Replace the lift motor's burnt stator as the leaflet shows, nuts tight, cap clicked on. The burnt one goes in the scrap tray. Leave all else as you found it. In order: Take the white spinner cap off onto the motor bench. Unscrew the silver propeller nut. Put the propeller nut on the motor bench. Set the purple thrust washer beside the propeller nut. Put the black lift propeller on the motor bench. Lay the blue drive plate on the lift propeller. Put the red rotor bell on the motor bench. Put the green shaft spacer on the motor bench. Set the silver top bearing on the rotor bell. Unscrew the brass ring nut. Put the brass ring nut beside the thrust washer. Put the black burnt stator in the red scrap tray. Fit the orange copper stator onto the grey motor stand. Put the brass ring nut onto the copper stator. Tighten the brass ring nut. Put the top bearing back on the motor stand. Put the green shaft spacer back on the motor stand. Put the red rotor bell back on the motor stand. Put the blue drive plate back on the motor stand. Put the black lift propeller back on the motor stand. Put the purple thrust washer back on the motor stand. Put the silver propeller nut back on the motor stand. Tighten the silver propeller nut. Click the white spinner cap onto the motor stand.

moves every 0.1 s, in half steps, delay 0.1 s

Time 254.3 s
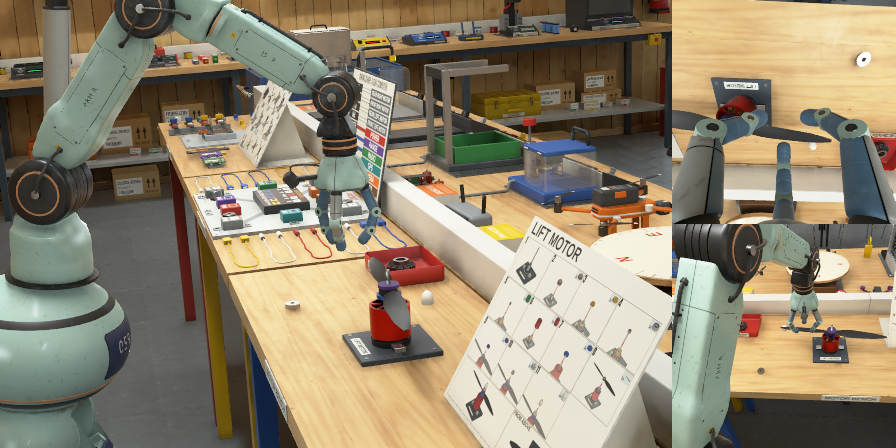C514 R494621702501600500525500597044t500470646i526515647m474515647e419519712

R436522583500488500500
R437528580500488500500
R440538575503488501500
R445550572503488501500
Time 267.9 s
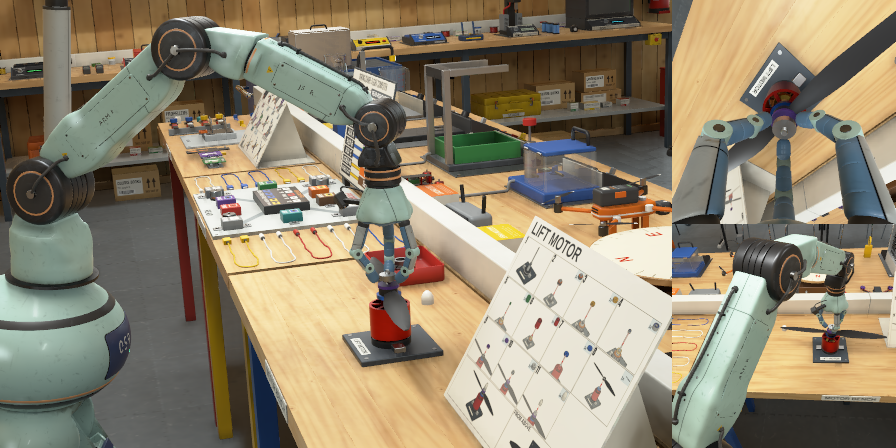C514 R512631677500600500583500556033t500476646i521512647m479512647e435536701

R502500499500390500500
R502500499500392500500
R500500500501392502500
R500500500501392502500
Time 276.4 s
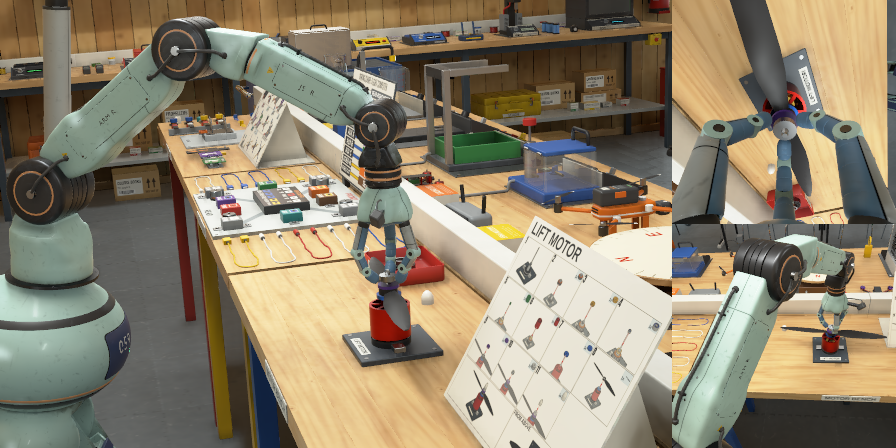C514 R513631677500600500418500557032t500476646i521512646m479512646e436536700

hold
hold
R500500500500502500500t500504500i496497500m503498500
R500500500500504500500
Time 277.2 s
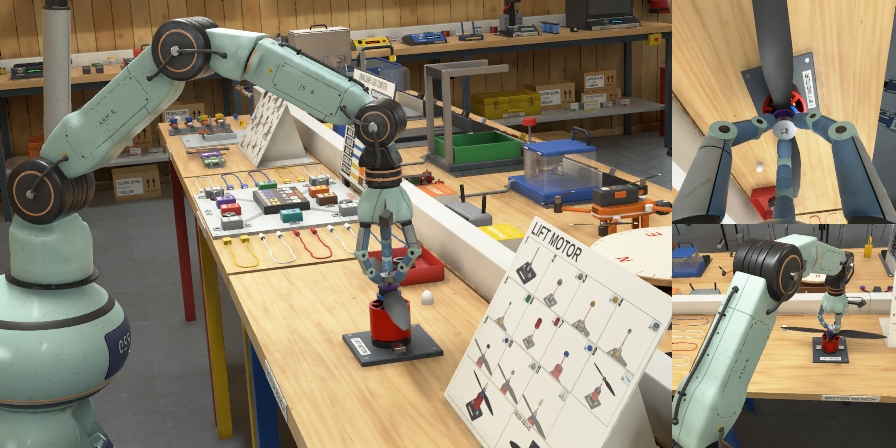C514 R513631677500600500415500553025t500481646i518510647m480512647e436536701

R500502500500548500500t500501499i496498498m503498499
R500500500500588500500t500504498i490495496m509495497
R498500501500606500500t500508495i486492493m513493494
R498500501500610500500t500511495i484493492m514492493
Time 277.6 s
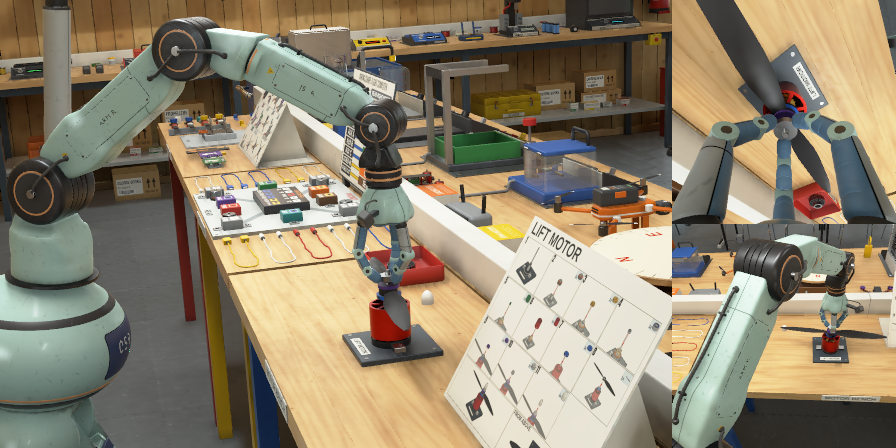C514 R513631677500600500457500590022t500482646i517507646m482511646e435536700

R501500502500608500500t500511495i483494492m514491493
R501498502500608500500t500511495i482494492m514491493
R501498502500608500500
R503500501500610500500i482495492
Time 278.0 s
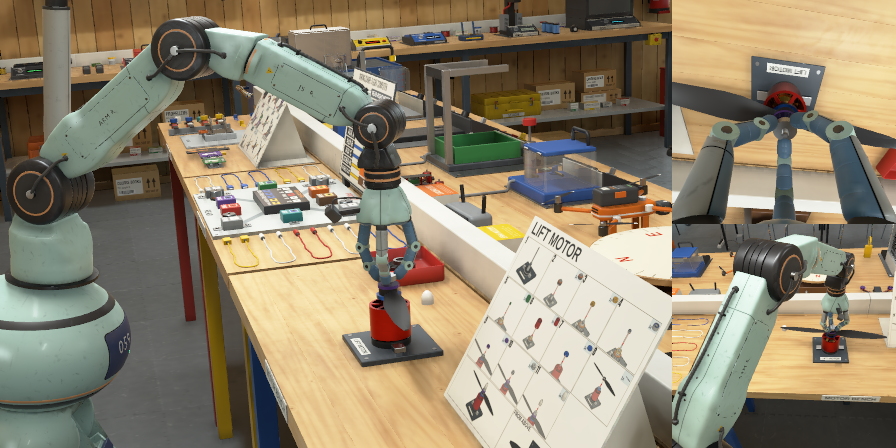C514 R512631677500600500537500593020t500483646i517507646m483510646e435536700

R503500501500608500500i482495491m514490493
R503498501498608501500
R503498501498610501500
R502500499500608500500
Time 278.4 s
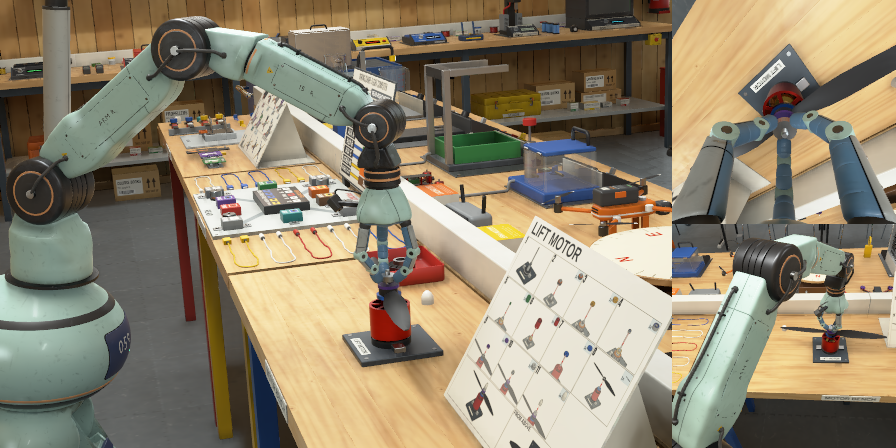C514 R512631677500600500589500545020t500483646i517507646m483510646e435536701

R504500499500610500500i482497491m514491492
R504500499500610500500
R502500499497610499500
R501498497497610499500
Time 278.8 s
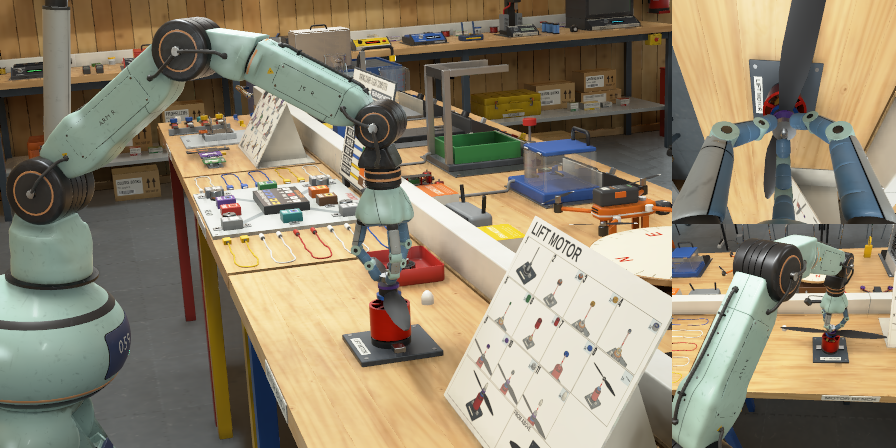C514 R512631678500600500589500455020t500483646i516507646m482509646e436536701

R503498497500608500500
R501500497500608500500
R501500497498608501500
R501498496498610501500
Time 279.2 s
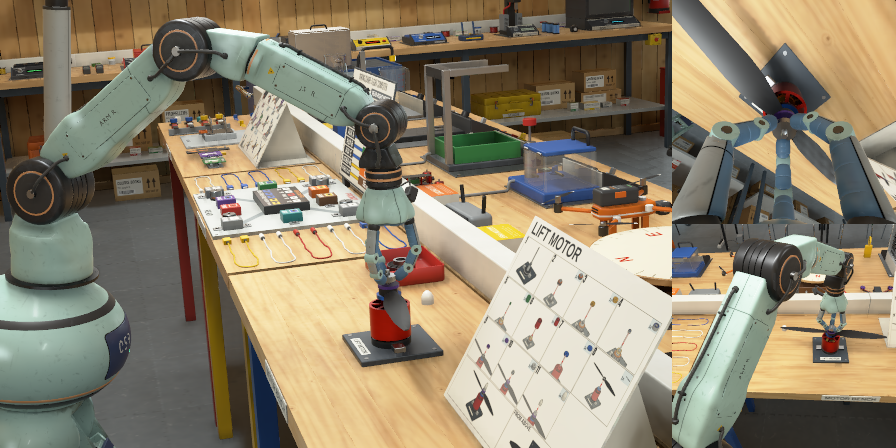C514 R513631678500600500538500407020t500483646i516507646m482509646e436536701

R501498496500610500500
R499500496499610498500
R499500498498608501500i484497493
R499498498498608501500
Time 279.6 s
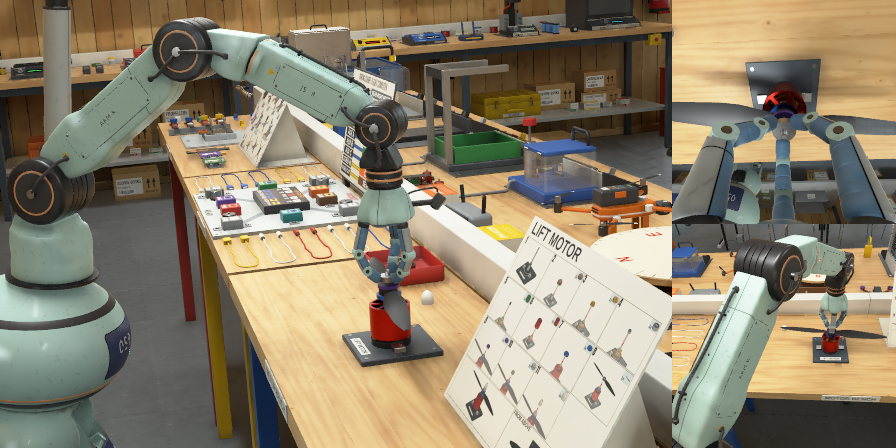C514 R513631677500600500448500415020t500483646i515508646m482509646e436537700

R499498498498608501500
R497500499500610500500
R497500499500608500500
R497498499498602501500
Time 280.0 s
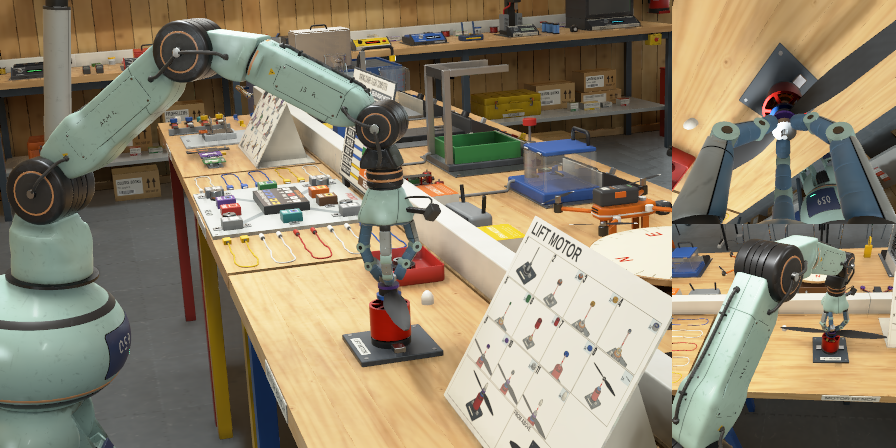C514 R513631677500600501402500481020t500483646i515508646m482509646e436537700

R498498501498564501500
R498500501500522500500
hold
hold
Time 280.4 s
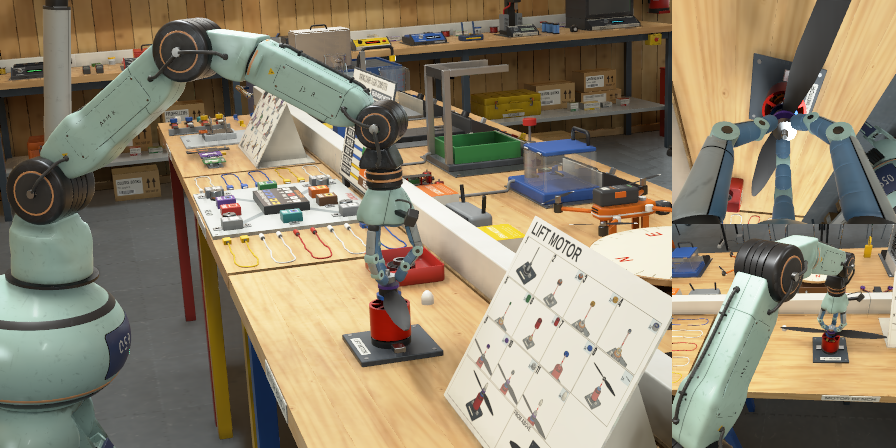C514 R513631677500600500400500510020t500483646i515508646m482509646e436536700

R501498502500496500500t500506497i492498496m509496496
R501498502500492500500t500501500i499500500m501500500
R499500503500490500500t500498500i502501500m498501500
R498500501500484500500t500496500i503502500m496502500
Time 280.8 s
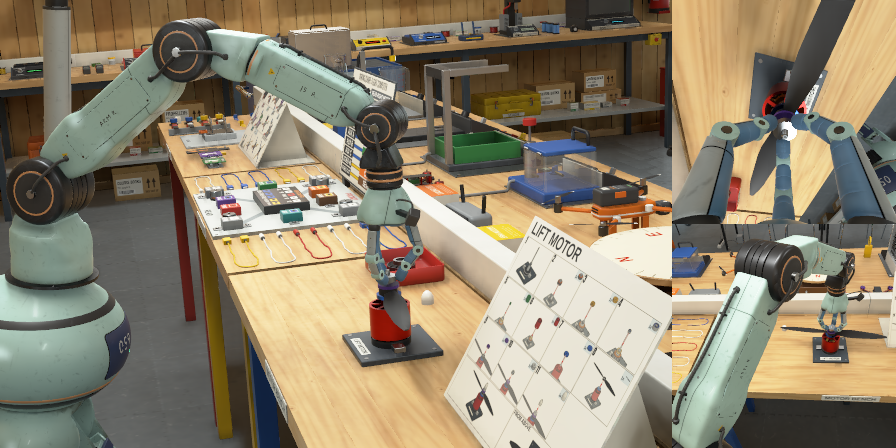C514 R513631677500600500400500506022t500482646i516509647m481510646e436537700

R500500500500450500500t500496500
R501500502500412500500
R501500502500394500500t500498500i502501500m501500500
R500500500502390499500t500498500i502501500m501500500
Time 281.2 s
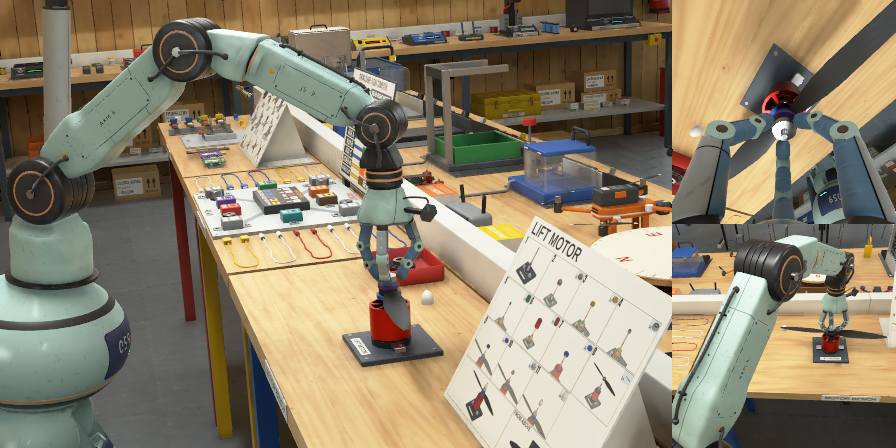C514 R513631677500600500413500450030t500478646i519511646m478511646e436536701

R500500500502392499500i502501500
R500500500500392500500
R498500501500392500500t500499500i501501500m500501500
R498500501502392499500
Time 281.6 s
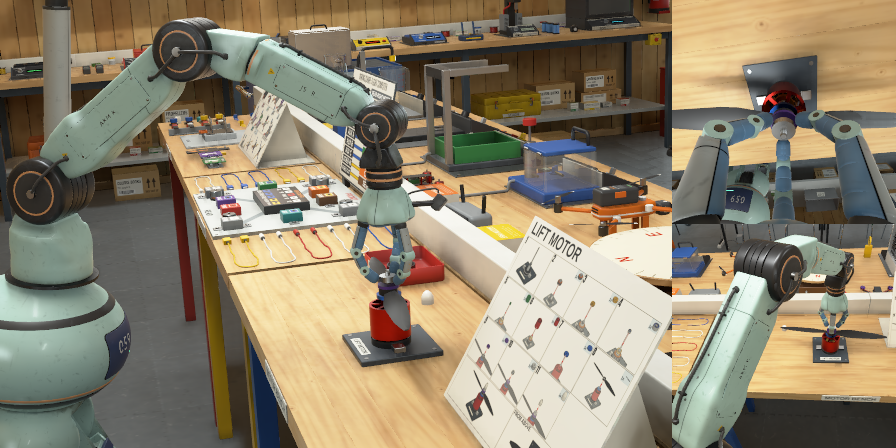C514 R513631677500600500468500405032t500476646i521512646m479511646e436536701

R500500500502392499500
R500500500500390500500
R500500500500392500500
R500500500500392500500
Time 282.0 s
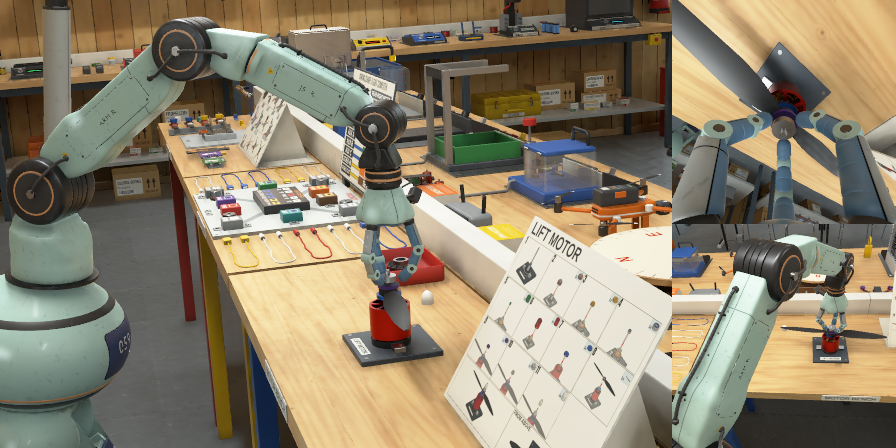C514 R513631677500600500556500417033t500476646i521512646m479512646e436536701

R499500498500390500500
R500500500503392501500
R500500500503390501500
R499500498500390500500
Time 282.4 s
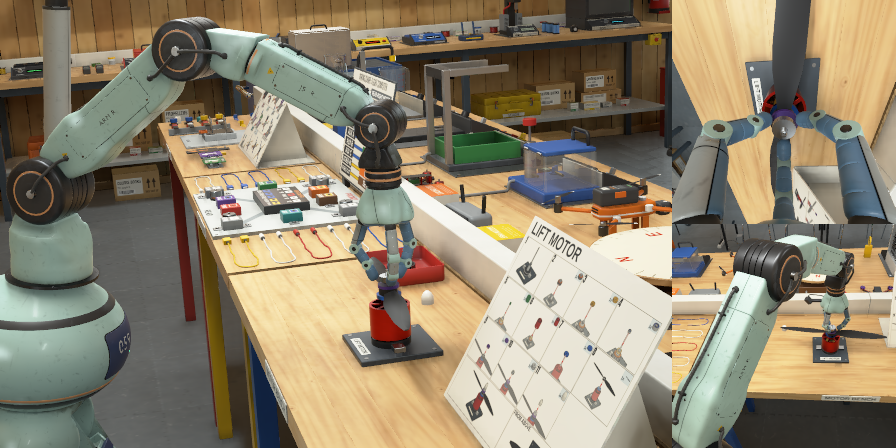C514 R513631677500600501599500486033t500476646i521512646m479512646e436536700

R497500499500392500500
R500500500500392500500
R500500500500390500500
R500500500502390499500
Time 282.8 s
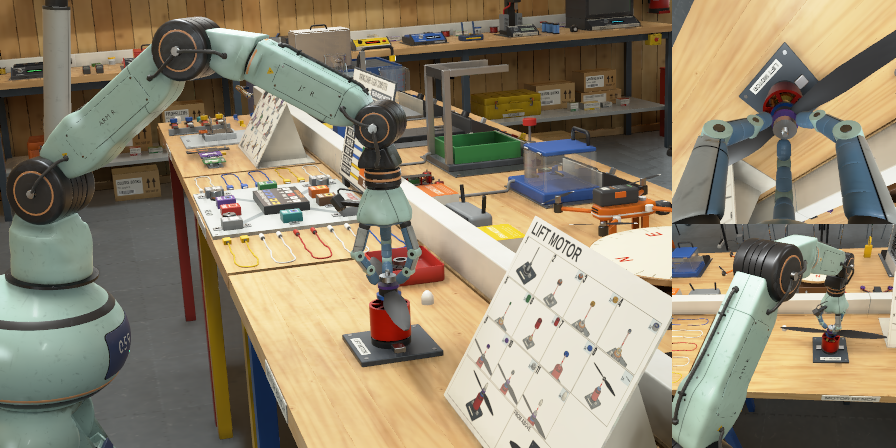C514 R512631677500600500578500563033t500476646i521512646m479512646e436536701

R500500500502390499500
R502500499500392500500
R502500499500390500500
R500500500500392500500
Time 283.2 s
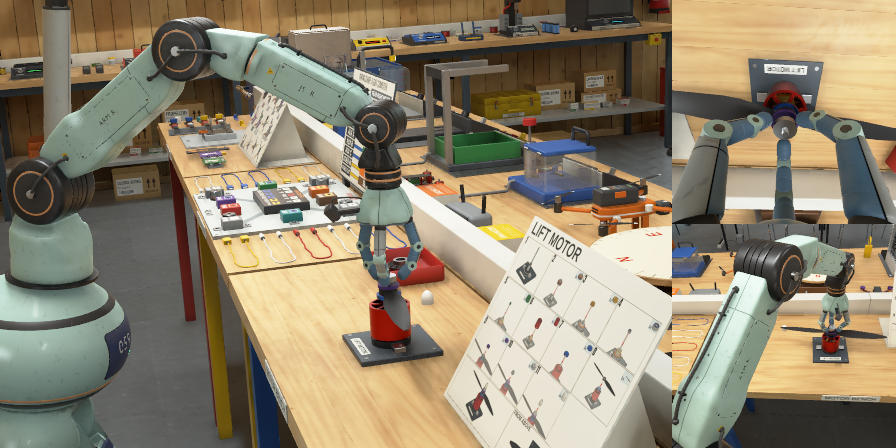C514 R513631677500600500516500599033t500476646i521512646m479512646e436536700

R500500500500390500500
R500500500500392500500
R502500499502392499500
R502500499502400499500
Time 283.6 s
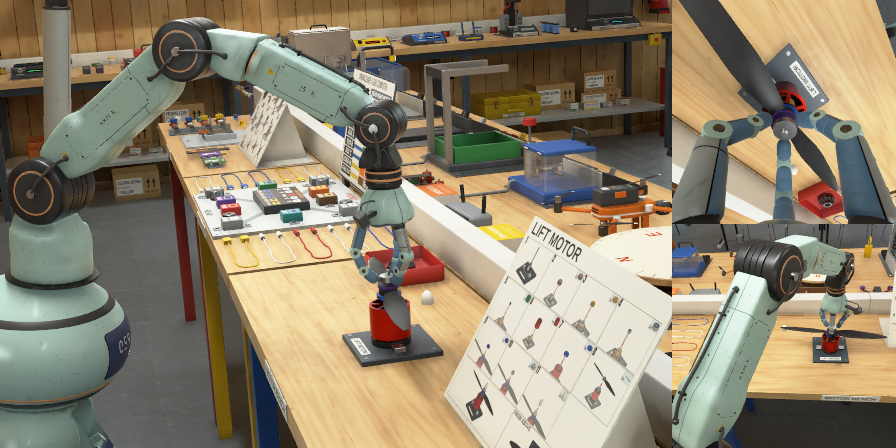C514 R513631677500600500438500578033t500476646i521512646m479512646e436536700

R500500500500436500500
R498500501500476500500
hold
hold
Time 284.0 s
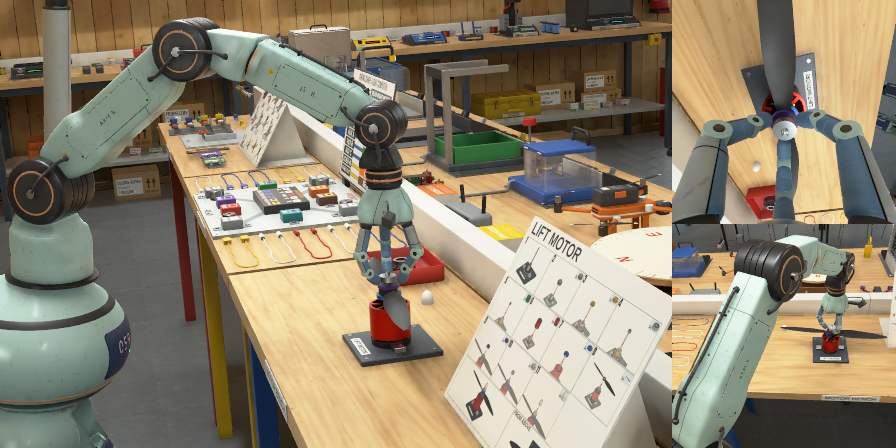C514 R513631677500600500413500549033t500476646i521512646m479512646e436536700

R502500499500504500500t500504500i496498500m504498500
R500500500500506500500
R500500500500506500500t500504500i496498500
R500498500500506500500t500504500i496498500m499500500
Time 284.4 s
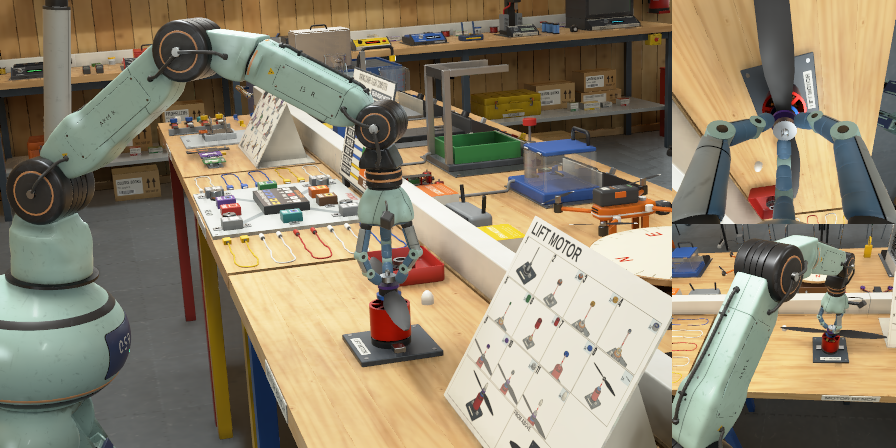C514 R513631677500600500414500552026t500480646i518511647m481511647e436536700

Rt500504500i498499500
R500500500498512501500t500504500i500500499
R500500500498550501500t500501499i497498498m503498499
R500500500500588500500t500505498i491495496m509495497
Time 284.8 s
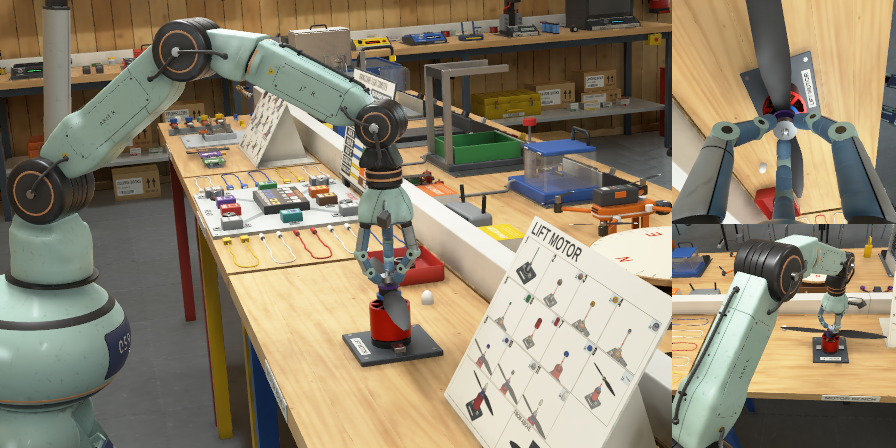C514 R513631677500600500425500566025t500482647i518510646m480511646e436536700

R498502501500606500500t500509495i485492493m514492494
R498500501500610500500t500512494i482492491m516491492
R501500502498610501500
R501500502498608501500i483495492
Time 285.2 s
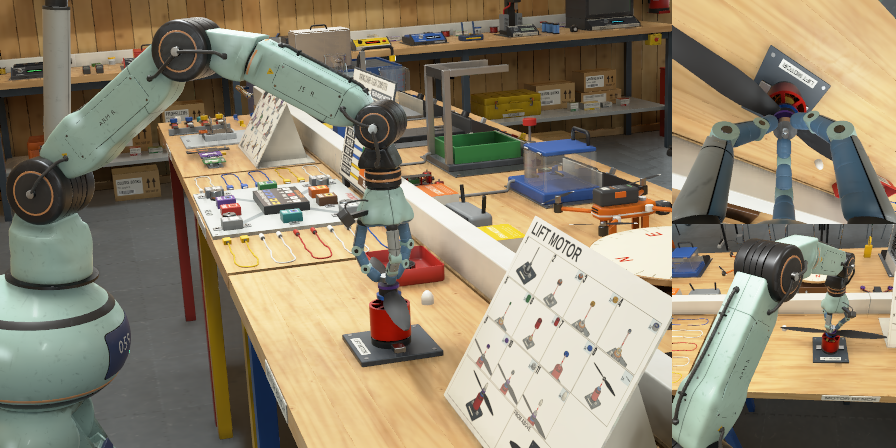C514 R512631677500600500497500600020t500483645i517507646m483510646e436536700

R501500502500608500500i482495492
R501500502499610498500m514491492
R503500501498610501500
R503500501500610500500
